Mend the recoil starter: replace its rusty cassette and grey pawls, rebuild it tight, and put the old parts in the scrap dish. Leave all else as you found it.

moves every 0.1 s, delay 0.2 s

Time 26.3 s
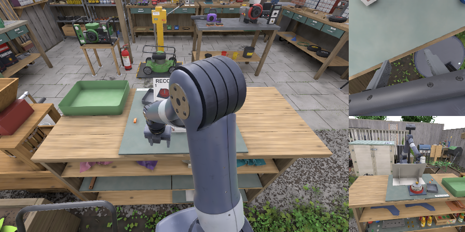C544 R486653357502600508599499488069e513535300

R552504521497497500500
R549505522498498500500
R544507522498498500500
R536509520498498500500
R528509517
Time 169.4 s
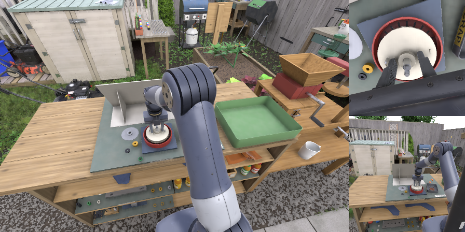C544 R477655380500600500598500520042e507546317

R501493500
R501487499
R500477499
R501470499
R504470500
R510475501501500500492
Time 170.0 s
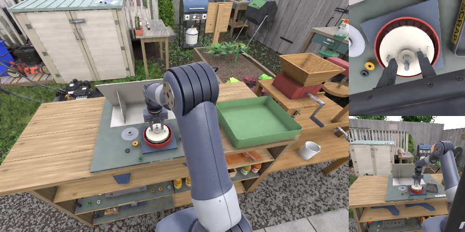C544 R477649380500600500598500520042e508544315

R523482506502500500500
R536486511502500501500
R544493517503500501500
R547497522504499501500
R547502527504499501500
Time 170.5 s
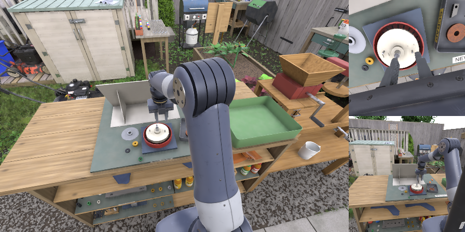C544 R486637383499600502598501520034e514540311

R544504530504500501500
R540506534505500500500
R537508537505499500500
R534510540505499501500
R531511541505500501500
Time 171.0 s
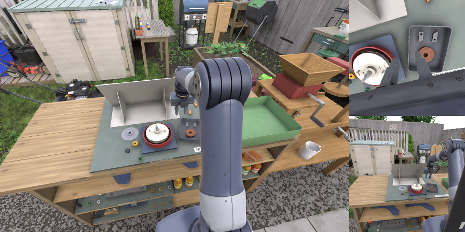C544 R510638398497600509598501521034e523542317

R526513543505500501500
R523514545505500501500
R519516547505500500500
R515517547504499500500
R510519545504499501500
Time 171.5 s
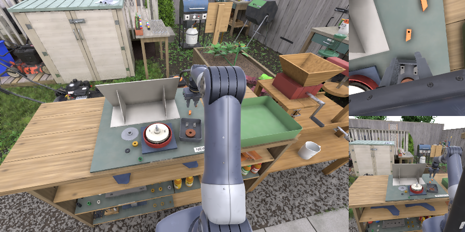C544 R526645421495598518597501522034e529555332

R506519540504500501500
R503518531
R501517522503500500500
R500513513
R500509505
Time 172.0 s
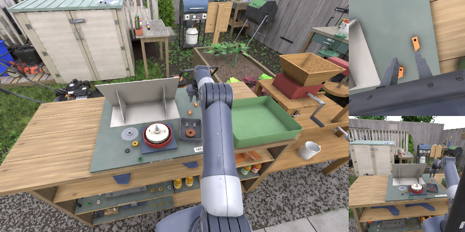C544 R531656443494597523597501523034e532577348

R500504501
hold
hold
hold
hold
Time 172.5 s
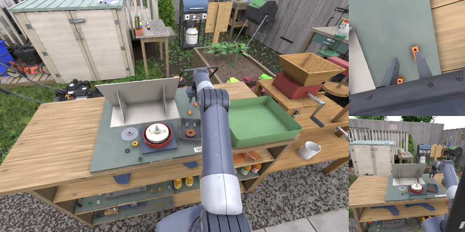C544 R531660447494597525597500523034e532583350

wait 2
R499499499
hold
R500499499
hold
R502499499
R507501501
R512504503
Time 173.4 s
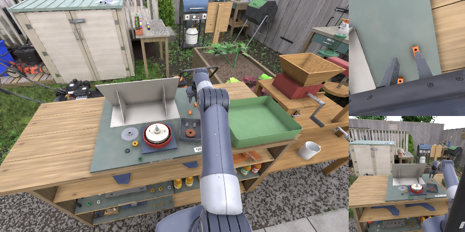C544 R531660447494597525597500523034e532582350

R512511503
R509517502500501500492
R505515501
R502510500
hold
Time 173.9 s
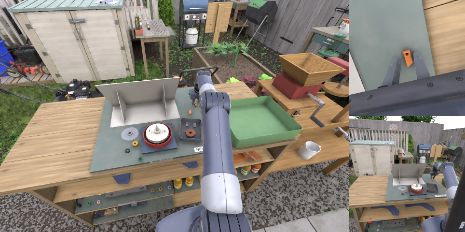C544 R536666449494597525597500522026e534587352

hold
R500499499500500500474
hold
hold
hold
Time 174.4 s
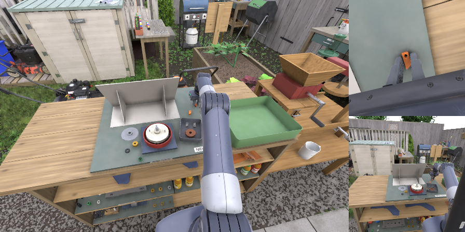C544 R536668449494597525597500522013e535588352

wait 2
R501493498
R500486496
R498476488
R496469477
R493464467
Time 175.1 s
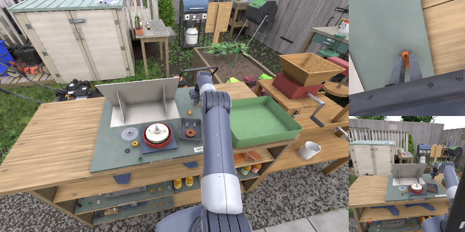C544 R536664448494597525597500522012e535586352

R489465462
R486465459
R484467459500501500500
R481469458
R478470459
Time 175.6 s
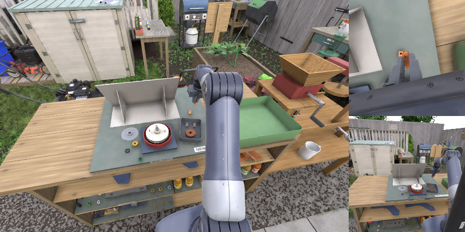C544 R530646430494597525598500522012e532561337

R475472460
R473473460
R470475461499501501500
R468476463
R465479465
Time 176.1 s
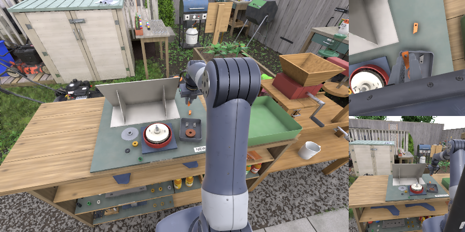C544 R517630408494596526598500521012e527542317

R462482466
R459487468500500500500
R457491470
R455498473
R454506476499501500500
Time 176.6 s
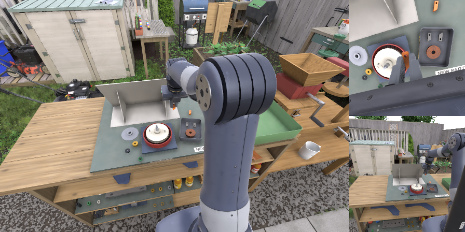C544 R496621390495596526598500520012e522534300

R455517481
R459528485
R468536490500500501500
R478539494
R488537497
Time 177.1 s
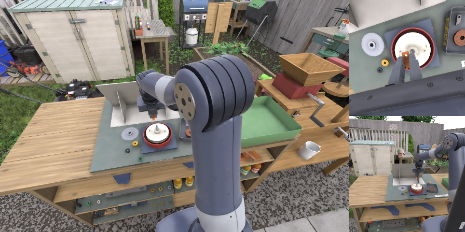C544 R473630380495597525598500519012e514534298

R495530499
R499520499
R500512499
hold
hold
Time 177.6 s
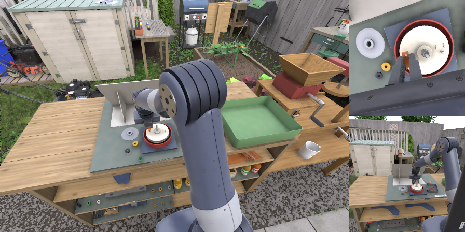C544 R468646379495597525598500519012e507539305

hold
hold
R501500500
R502500500
hold
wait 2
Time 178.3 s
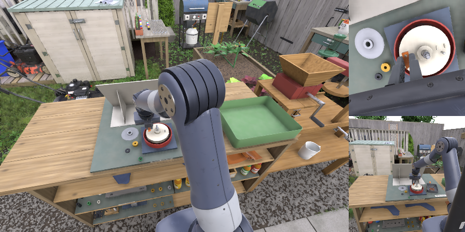C544 R468647379495597525598500519012e506539306

R501503500500501500500
R500507500
R500508499
R501508499
R501508500
R501508500
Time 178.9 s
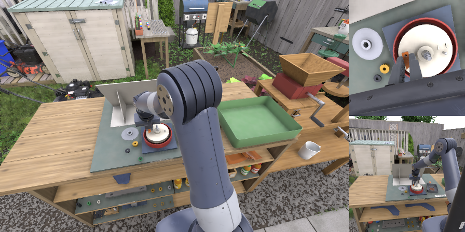C544 R468650379495597525598500518012e506540307

R501507499
R501506499
hold
R501501500
hold
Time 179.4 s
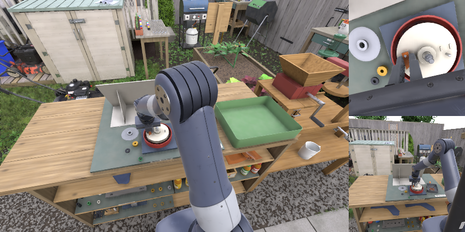C544 R468654379495597525598500519012e504541309

hold
R501500500500500500510
R501500500500500500508
hold
hold
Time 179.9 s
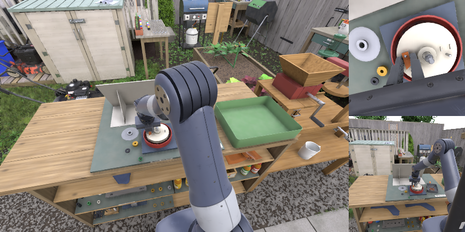C544 R468654379495597525598500519021e504542309

R501496499
R501490499
R500484500500497500500
R498481501500491500500
R497483503499483500514
R496488505499475500500
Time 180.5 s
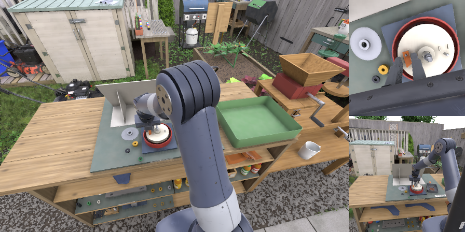C544 R468650379495597525598500520020e505540307

R497492507500471500500
R499494508500470501500
R502494509501470501500
R504494510502469501500
R508493512503469500500
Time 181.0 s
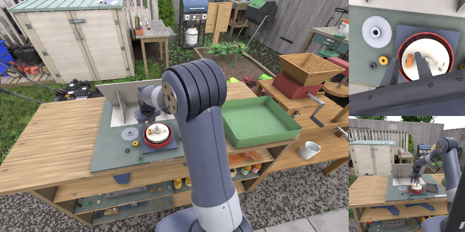C544 R466644382484597519580501561034e508540308

R512492515504470500500
R516491516505470500500
R521491518506470500500
R527491520507469500500
R532491521507469500500
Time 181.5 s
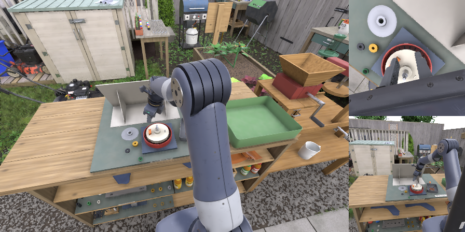C544 R470641389474596513535497594034e512542313

R538493521507470499500
R544496521508471498500
R547503517507474497500
R549511511506478496500
R548519508505480494500
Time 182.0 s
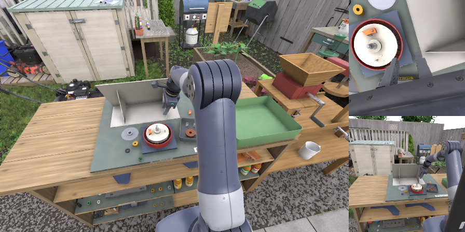C544 R489637401469595509479484597034e520545320

R545525507505480492500
R537525512504478490500
R529519520504475489500
R522514526503472489500
R516510529502471490500
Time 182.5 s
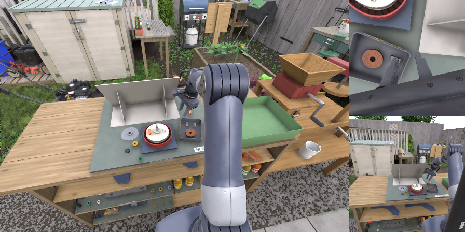C544 R513647407478597506441481579034e528551328

R512508530502470491500
R511509531501471491500
R509511528500474492500
R506514522500480494500
R504514513500487496500
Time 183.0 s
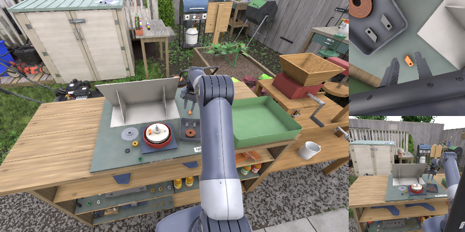C544 R522654423494600502407493535034e528567342

R502511506500494498500
R501507502500498500500
hold
hold
hold
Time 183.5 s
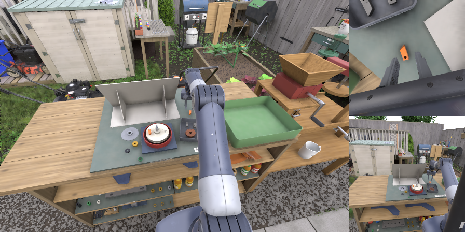C544 R523661430500600500401500514034e527578348

hold
hold
R500499499
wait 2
R502501498500504499500
R504503497500510499500
R504506497500514500500
R503508498500516500500
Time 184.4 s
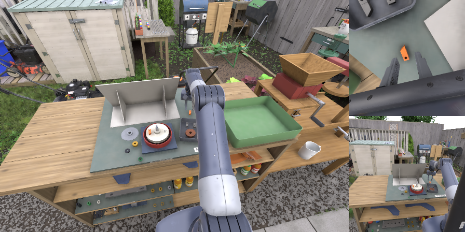C544 R524661429500600500402500518034e527578348

R502510499500512500500
R501512499500508500500
R501511499
R500507499
R500502499
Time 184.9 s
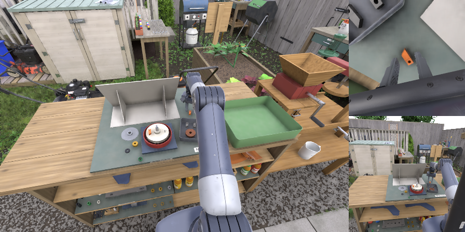C544 R525667429500600500408500539034e527579349

R500500499
hold
R500499499501500500466
hold
hold
hold
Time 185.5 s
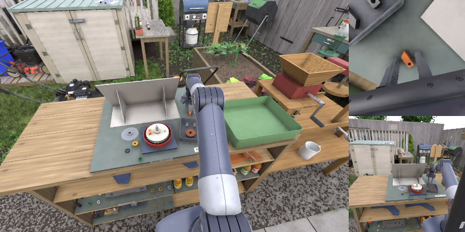C544 R525668429500600500408500539031e527580349

hold
hold
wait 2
R501494499500502500500
R501487497500504500500
R502480489500512500500
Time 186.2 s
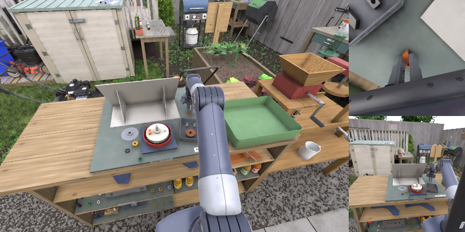C544 R525668429500600500408500539012e527580349

R503476480500521500500
R502476474500528500500
R500479470499531501500
R498482469499531501500
R497483469500532500500
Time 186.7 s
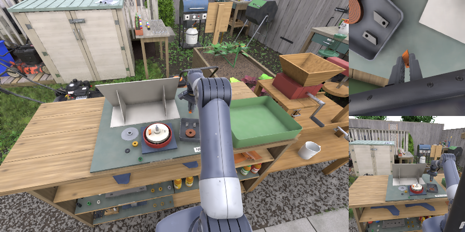C544 R526657420500600501427500569012e528568342

R494485470500532500500
R493487472499531500500
R491488473499532500500
R488488473500532500500
R485489474500532500500
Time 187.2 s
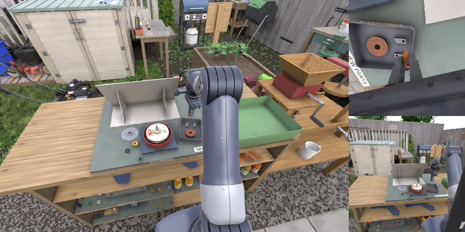C544 R523649405500600500478500598012e527553330

R484490476499532500500
R482491477499532500500
R480492479500532500500
R477493481500532501500
R475494482500532501500
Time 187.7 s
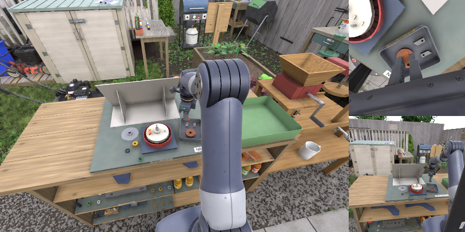C544 R514644392500600500537500593012e524544319

R473496484500532500500
R470497486500532500500
R468500488500531500500
R467503490500530501500
R472508494500526501500
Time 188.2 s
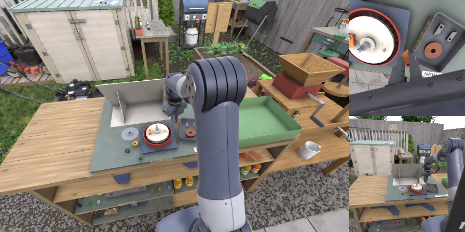C544 R499642384501600500583499556012e518540313

R478511497500521501500
R487510499500514500500
R495507499500508500500
R500504499
hold
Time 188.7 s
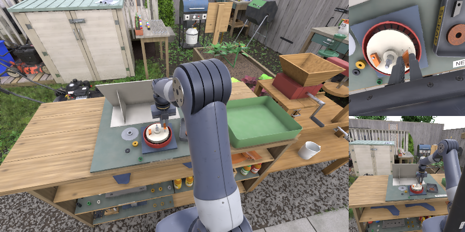C544 R487647382501600500598499521012e512542314

hold
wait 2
R500503500500501500500
R501507501
R501508501500501501500
R501507500
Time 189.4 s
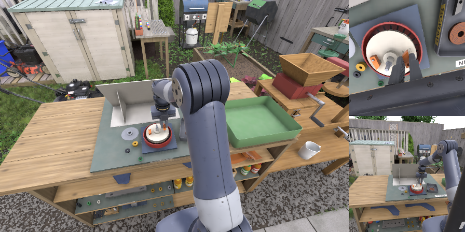C544 R487649382500600500598500518012e512543315

R501507499
R500509499
R500509499
R501506499
R501503499
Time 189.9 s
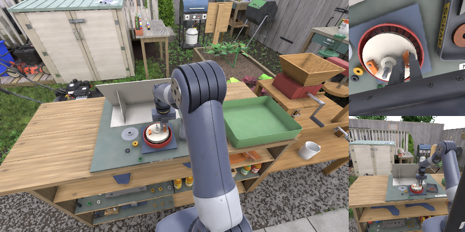C544 R487653382500600500598500518012e511545317

hold
hold
R501501499500500499510
R501501499500500500508
R500501499500500500500
hold
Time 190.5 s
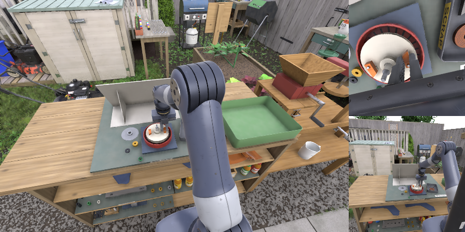C544 R487654382500600500598500518017e511545318

R501496500
R501490500
R501481499
R501471499
R499468497
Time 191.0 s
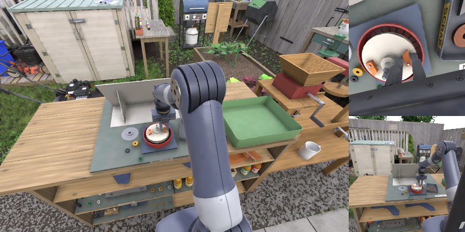C544 R487652382500600500598500518020e511545317

R496472493
R488482484500500500514
R478492472500499500500
R472502464
R470510461
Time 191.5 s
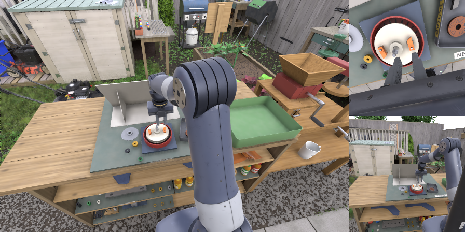C544 R483639377500600500598500518027e512540310

R469516461
R470520462500499500500
R472523464
R476525469500499501500
R481526476
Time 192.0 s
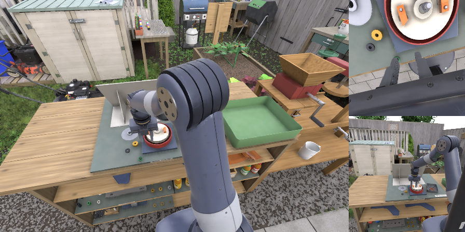C544 R466647357501600501598499519034e506537301

R487525483
R493521490
R497514495
R500507499
hold
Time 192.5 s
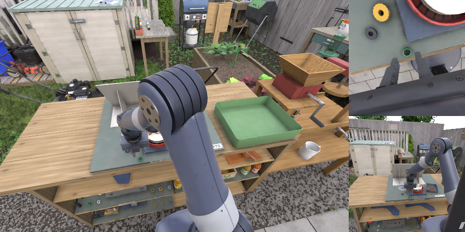C544 R458660347500600501598500520034e499540302

hold
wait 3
R502500500
hold
hold
R501499500
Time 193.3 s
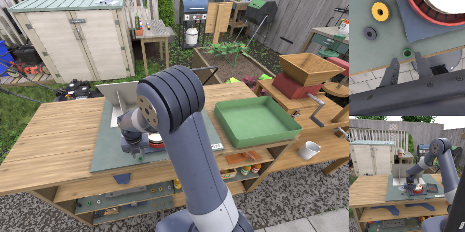C544 R458661347500600500598500520034e498541303

hold
R501500500
R501504500
R501510500
R501515500499499500500
R501517500
R501513500500500500500
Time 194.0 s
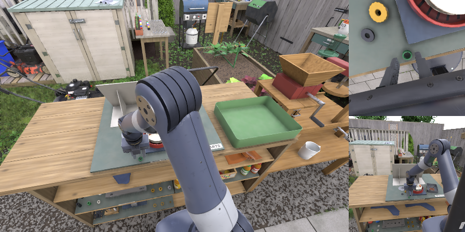C544 R458664347500600500598500520034e497542304

R501507500
R501503500
hold
hold
R501499499500500500466
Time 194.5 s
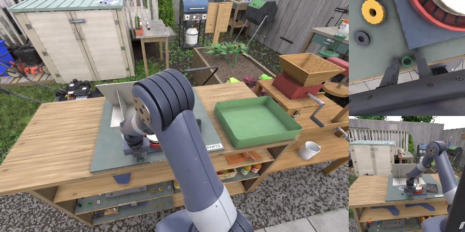C544 R458669348500600500598500521034e494545307

hold
hold
hold
hold
hold
hold
